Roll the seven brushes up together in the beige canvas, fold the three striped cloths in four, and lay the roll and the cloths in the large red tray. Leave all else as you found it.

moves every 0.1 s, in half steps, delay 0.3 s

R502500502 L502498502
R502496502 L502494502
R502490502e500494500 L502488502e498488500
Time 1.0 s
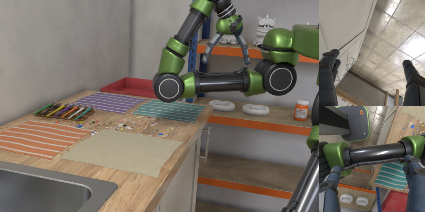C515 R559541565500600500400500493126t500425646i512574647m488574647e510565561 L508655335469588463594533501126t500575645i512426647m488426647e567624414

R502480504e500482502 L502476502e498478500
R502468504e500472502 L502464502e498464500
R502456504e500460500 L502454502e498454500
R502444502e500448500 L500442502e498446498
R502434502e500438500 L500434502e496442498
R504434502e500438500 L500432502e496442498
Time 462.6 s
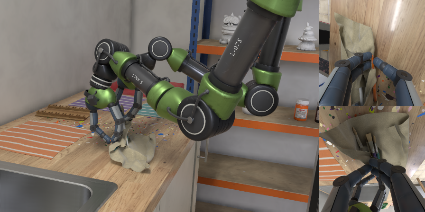C515 R477582520486593465595503469000t500492645i512502646m488504647e581565529 L470591496532592476408536516001t500511645i512492647m488493648e529557449

hold
hold
hold
hold
hold
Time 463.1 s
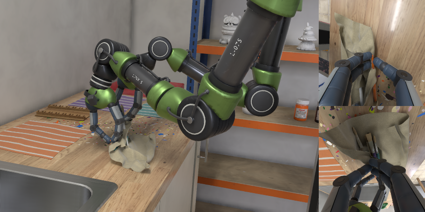C515 R477582520486593465595503469000t500492645i512502646m488504647e581565529 L470591496532592476408536516001t500511645i512492647m488493648e529557449

hold
hold
hold
hold
hold
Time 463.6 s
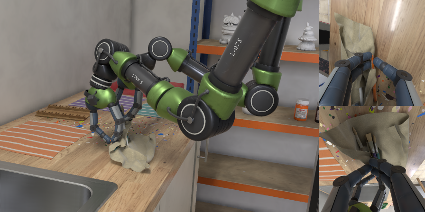C515 R477582520486593465595503469000t500492645i512502646m488504647e581565529 L470591496532592476408536516001t500511645i512492647m488493648e529557449

hold
hold
hold
hold
hold
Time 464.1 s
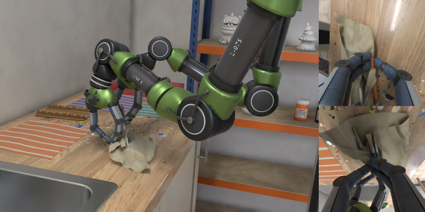C515 R477582520486593465595503469000t500492645i512502646m488504647e581565529 L470591496532592476408536516001t500511645i512492647m488493648e529557449

hold
hold
hold
hold
hold
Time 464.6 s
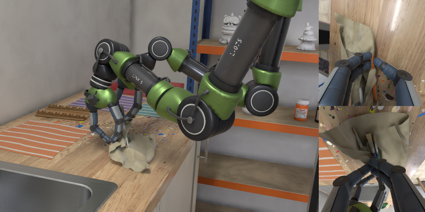C515 R477582520486593465595503469000t500492645i512502646m488504647e581565529 L470591496532592476408536516001t500511645i512492647m488493648e529557449

hold
hold
hold
hold
hold
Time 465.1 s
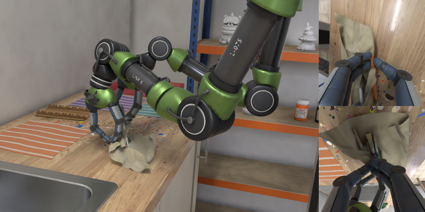C515 R477582520486593465595503469000t500492645i512502646m488504647e581565529 L470591496532592476408536516001t500511645i512492647m488493648e529557449

hold
hold
hold
hold
hold
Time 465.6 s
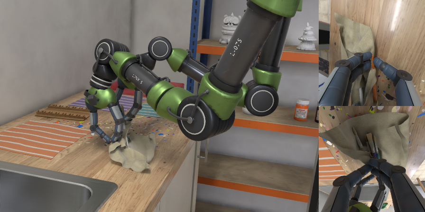C515 R477582520486593465595503469000t500492645i512502646m488504647e581565529 L470591496532592476408536516001t500511645i512492647m488493648e529557449

hold
hold
L502498494
L501496490t500488495i500510496m500511495
L501496484
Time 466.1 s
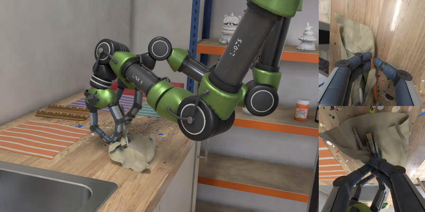C515 R477582520486593465595503469000t500492645i512502646m488504647e581565529 L470591496532592476408536516001t500511645i512492647m488493648e529557449

L499496480
L498496476
L498496476
L498496476
L498496474
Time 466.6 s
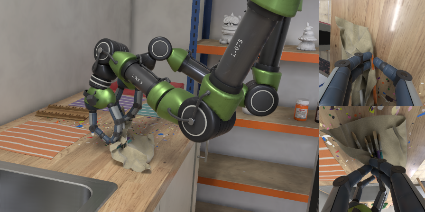C515 R477583520486593465595503469000t500492645i512502646m488504647e581565529 L469590493532592477408536516001t500511645i512492647m488493648e529558448

L498496474
L498496474
L498496476
L499496482
L499498488
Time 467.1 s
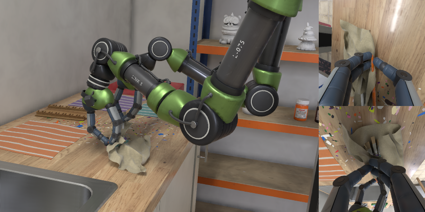C515 R477583520486593465595503469000t500492645i512502646m488504647e581565529 L469589489532592477408536517001t500510645i512492647m488493648e530558446

L499498492
Rt500512494i500491495m500489494
Rt500508496i500494497m500492496
Rt500506498i500495498m500493497
hold
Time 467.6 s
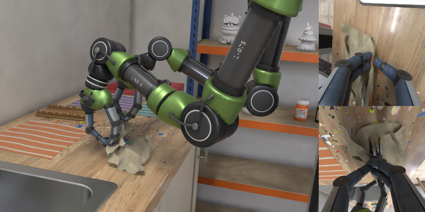C515 R477583520486593465595503469000t500492645i512502646m488504647e581565529 L468589486532592477408536517000t500510645i512493647m488494647e530559444

hold
hold
hold
hold
Rt500508496i500494497m500492496
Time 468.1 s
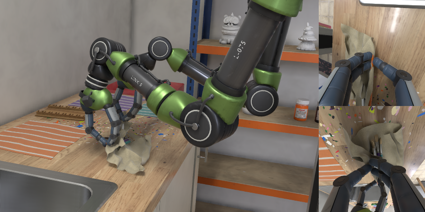C515 R477582520486593465595503469000t500492645i512503647m488504647e581565529 L468589486532592476408536517000t500510645i512493647m488494647e530559444

Rt500510495i500492496m500490495
Rt500511495
Rt500510495
hold
hold
hold
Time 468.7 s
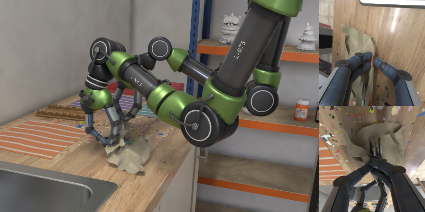C515 R477582520486593465595503469000t500492645i512503646m488504647e581565529 L468589486532592476408536517000t500510645i512493647m488494647e530559444

L502498494
L501498490
L501498484
Rt500508497i500494498m500492497 L499496480t500490496i500509496m500510496
Rt500505498i500496498m500494497 L499496478
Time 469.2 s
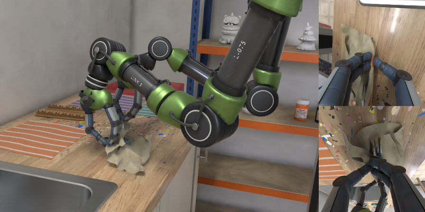C515 R477583520486593465595503469000t500492645i512503646m488504647e581565529 L468589486532592476408536517000t500510645i512493647m488494647e530559444

L499496478i500508496m500509496
Rm500494497 L499496478
Rt500506498 L499496478
Ri500495498m500494497 L499494480
Rt500507497m500495497 L499496482
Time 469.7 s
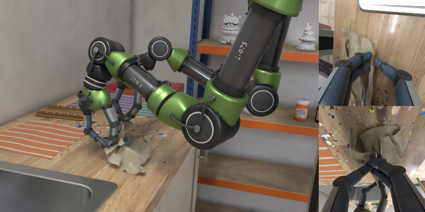C515 R477583520486593465595503469000t500492645i512503646m488503647e581565529 L468588482531592477408536517000t500510645i512493647m488493648e531559443

Rt500507497i500493497m500495498
Rt500508496i500492496m500494497 L501498492
Rt500509496i500491496
Rm500493497
Rt500510495i500490495
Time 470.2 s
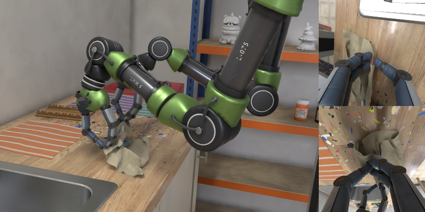C515 R477583520486593465595503469000t500493645i512504647m488501646e581565529 L467588479531592477408536517000t500510645i512493647m488493648e531560441

Rt500511495i500489495m500492497
Rt500512494m500492496
Ri500488494m500491496
Rt500513494m500491495
Rt500510496i500490496m500494497
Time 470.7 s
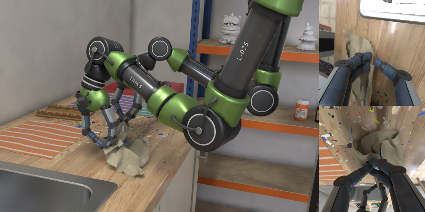C515 R477583520486593465595503469000t500493645i512504647m488500646e581565529 L467588479531592477408536517000t500510645i512493647m488493648e531560441

Rt500505498i500493497m500497499
Rt500504498i500494497m500498499
Rt500505498i500493497m500497499
Rt500506497m500496498
Rt500507497i500492497m500495498
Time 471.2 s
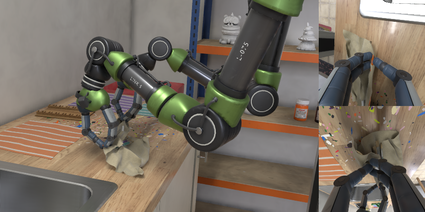C515 R477583520486593465595503469000t500493645i512504647m488500646e581565529 L467588479532592477408536517000t500510645i512493647m488493648e531560441

Rt500508496i500491496m500494497
Rt500509496
Rt500510495i500490495m500493496
hold
Rt500511494i500489494m500492496
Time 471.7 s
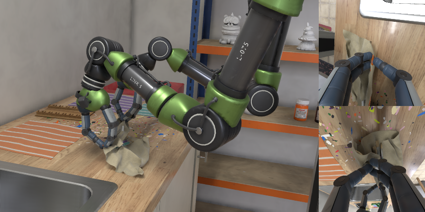C515 R477583520486593465595503469000t500493645i512504647m488500646e581565529 L467588479532592477408536517000t500510645i512493647m488493648e531560441

Rt500512494i500488494
Rt500511495i500489495m500493497
Rt500506498i500492497m500496499
Rt500504499i500494498m500498499
Rt500505498i500494497
